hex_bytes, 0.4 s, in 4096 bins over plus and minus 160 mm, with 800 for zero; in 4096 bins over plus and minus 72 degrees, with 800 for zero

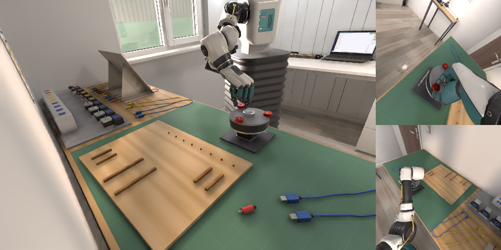R 165 279 636, -1 100 0, 76 1 -65, 10, tips 14 29 124, 15 64 126, 7 44 71, -10 40 63, -21 39 57. Base. Camera 387, -4 48 88, 100 9 0

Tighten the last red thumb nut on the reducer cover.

8088047FD80880DCDDFFF8137F28048008008008028027CE8027FB7D17F98087D8800800800
